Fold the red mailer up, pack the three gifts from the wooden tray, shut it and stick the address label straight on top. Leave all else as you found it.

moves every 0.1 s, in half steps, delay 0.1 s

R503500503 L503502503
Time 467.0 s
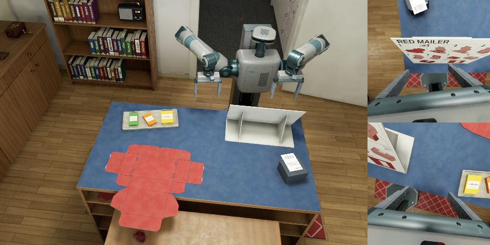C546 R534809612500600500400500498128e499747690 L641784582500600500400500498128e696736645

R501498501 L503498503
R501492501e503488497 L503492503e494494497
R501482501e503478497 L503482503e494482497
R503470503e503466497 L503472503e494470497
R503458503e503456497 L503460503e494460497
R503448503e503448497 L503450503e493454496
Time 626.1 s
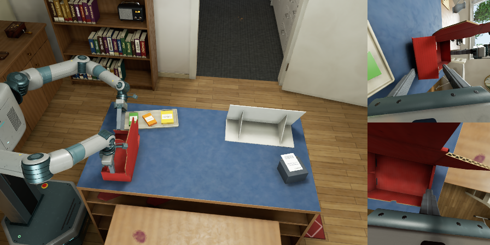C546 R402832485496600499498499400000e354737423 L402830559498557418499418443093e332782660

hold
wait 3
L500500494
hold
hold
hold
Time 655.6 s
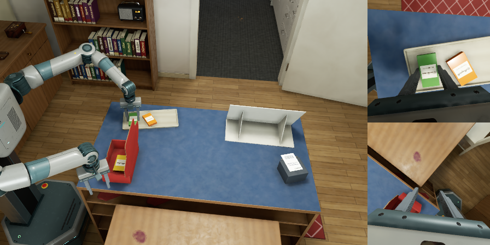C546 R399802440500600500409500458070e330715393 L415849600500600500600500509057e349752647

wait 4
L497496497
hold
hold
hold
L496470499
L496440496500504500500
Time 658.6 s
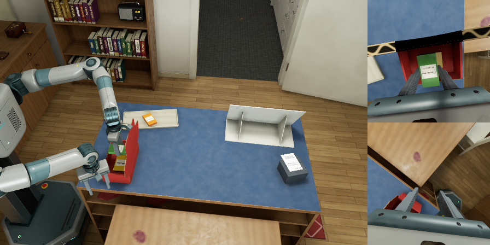C546 R399802439500600500409500458070e330715393 L408822512500600500491500400057e374740589

hold
hold
L497498503
hold
hold
hold
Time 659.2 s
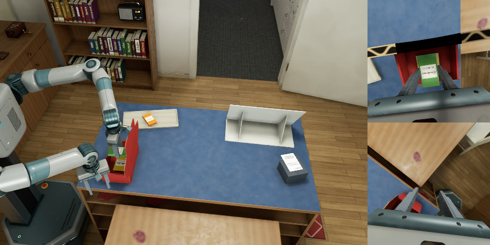C546 R399802439500600500409500458070e330715393 L408822511500600500491500400057e374740588

L499498504
hold
hold
L497498503
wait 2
L497522503
L499546504
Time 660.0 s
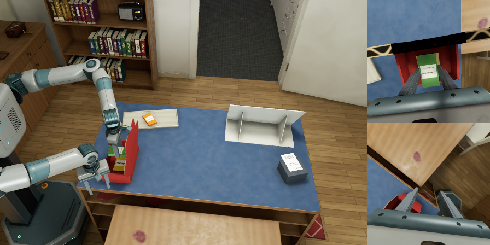C546 R399802439500600500409500458070e330715393 L409823511500600500491500400057e374741589

L499572504
L499584501
L499586501
L497580503
L497564503
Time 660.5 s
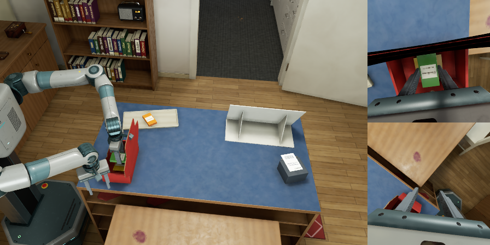C546 R399802439500600500409500458070e330715393 L409840511500600500491500400057e375751588

L496546501
L497524500
L499510501500498500513
hold
hold
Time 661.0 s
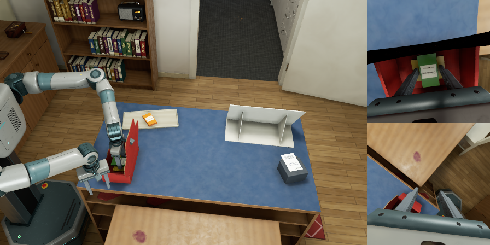C546 R399802439500600500409500458070e330715393 L409846512500600500491500400070e376755587

hold
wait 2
L497466500
L496432501e499462501
L493396501e497440503
L490382507e494432508
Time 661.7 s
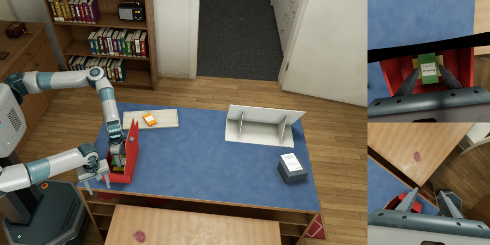C546 R399802439500600500409500458070e330715393 L408838511500600500492500400070e375749588

L487384530e488432531
L487398558
L489430592500492500500
L492462614500478500500
L496486630501450501500
